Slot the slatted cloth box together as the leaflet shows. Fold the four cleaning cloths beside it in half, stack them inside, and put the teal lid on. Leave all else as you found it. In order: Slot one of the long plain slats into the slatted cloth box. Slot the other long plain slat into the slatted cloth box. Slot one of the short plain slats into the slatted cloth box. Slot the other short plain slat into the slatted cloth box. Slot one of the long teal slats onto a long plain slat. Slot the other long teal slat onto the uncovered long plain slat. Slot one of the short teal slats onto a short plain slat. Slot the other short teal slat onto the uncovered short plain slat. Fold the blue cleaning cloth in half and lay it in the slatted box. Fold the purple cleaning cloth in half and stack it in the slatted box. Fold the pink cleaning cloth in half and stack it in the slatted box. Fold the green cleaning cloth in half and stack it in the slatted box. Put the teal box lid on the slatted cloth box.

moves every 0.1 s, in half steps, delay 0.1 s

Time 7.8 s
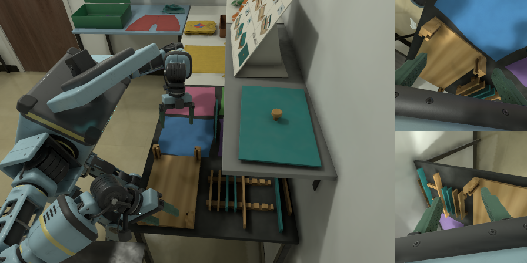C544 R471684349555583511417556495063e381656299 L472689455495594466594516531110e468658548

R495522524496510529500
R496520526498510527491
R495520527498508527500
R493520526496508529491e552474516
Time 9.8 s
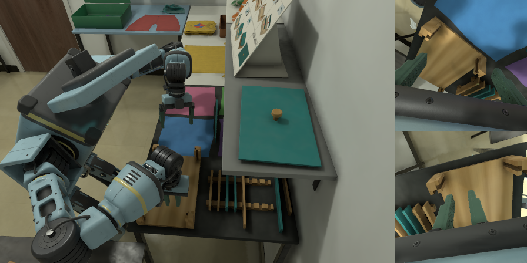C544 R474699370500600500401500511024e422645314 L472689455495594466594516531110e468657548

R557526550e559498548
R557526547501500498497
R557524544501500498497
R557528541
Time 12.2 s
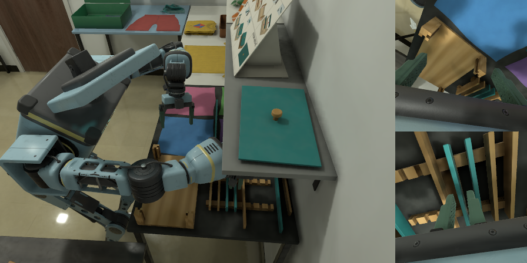C544 R529715394500600500401500511021e459656364 L472689455495594466594516531110e468657548

R531502504
R531504504
R524510503498498499500
R514520502
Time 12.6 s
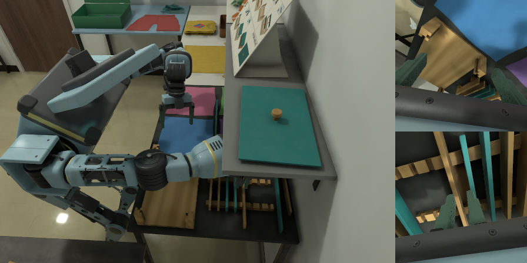C544 R535715395500600500401500511021e461659377 L472689455495594466594516531110e468657548

R506528500
R504528498
R501524498
R500518500
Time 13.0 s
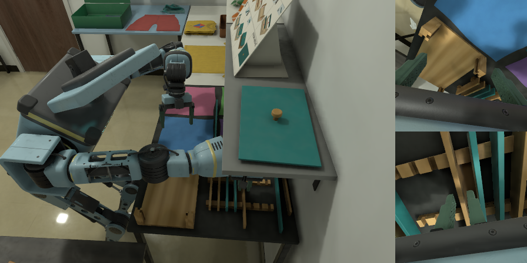C544 R537720395500600500400500510021e461663385 L472689455495594466594516531110e468657548

R501512498
hold
hold
hold
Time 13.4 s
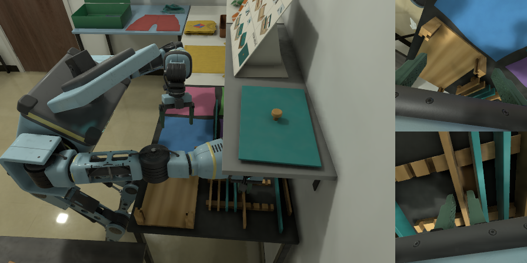C544 R537723395500600500400500510021e461665386 L472689455495594466594516531110e468657548

R500500500500500500479
hold
hold
hold
hold
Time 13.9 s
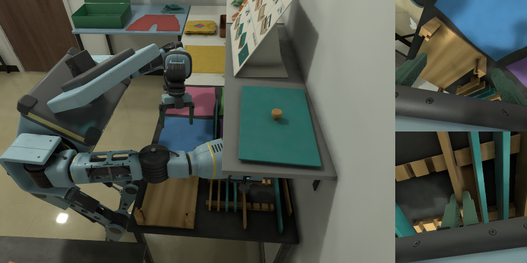C544 R537723395500600500400500510007e461665386 L472689455495594466594516531110e468657548

hold
R500496500
R500490500
R500484500
R500478500
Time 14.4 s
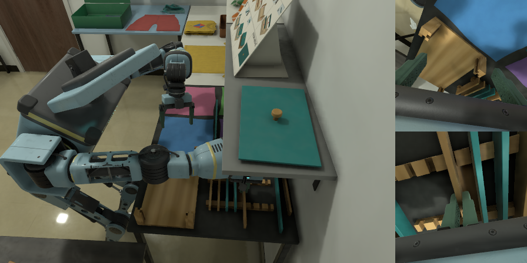C544 R537723395500600500400500510007e461664385 L472689455495594466594516531110e468657548

R501472498
R500470497502502501500
R494474500
R487480502500500500500
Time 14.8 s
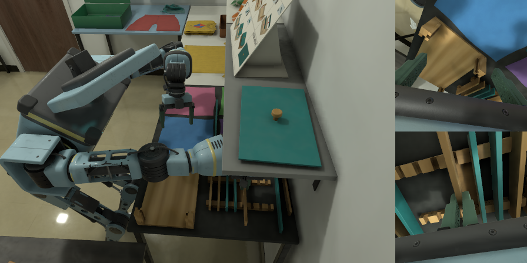C544 R537717394500600500401500510007e461661385 L472689455495594466594516531110e468657548

R477486502
R466490502e492474424
R455494503
R442498505
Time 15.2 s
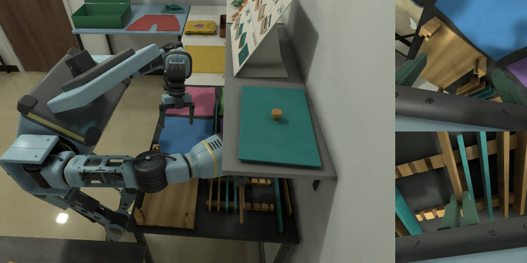C544 R533713395500600500401500511007e460657371 L472689455495594466594516531110e468657548

R438500507
R438498507
R444494507
R449488506e483480464 Le500498500
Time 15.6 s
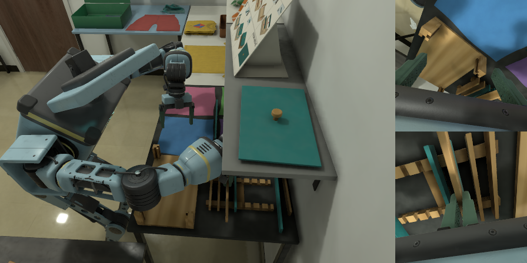C544 R520713397501600500401500511007e456653355 L472689455495594466594516531110e468657548

R452484506
R455482506
R456480504
R459480504
